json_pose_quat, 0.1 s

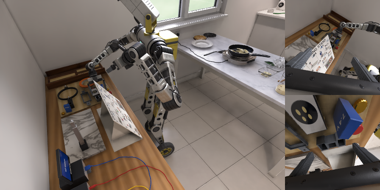R 476 -88 77, -11 57 -82, -98 -18 0, 107. L 326 236 446, 40 -70 -59, -84 -54 8, 110. Base. Camera 398 997 849, -20 -74 -64, -95 30 -5
{"right": {"position": [0.476, -0.088, 0.077], "rotation": [0.192, -0.731, 0.611, 0.234], "gripper": 0.107}, "left": {"position": [0.326, 0.236, 0.446], "rotation": [0.245, 0.792, -0.411, 0.379], "gripper": 0.110}, "base": [0.000, 0.000, 0.000]}

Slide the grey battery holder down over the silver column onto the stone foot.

{"right": {"position": [0.475, -0.080, 0.055], "rotation": [0.190, -0.741, 0.601, 0.232]}, "left": {"position": [0.326, 0.237, 0.446]}}
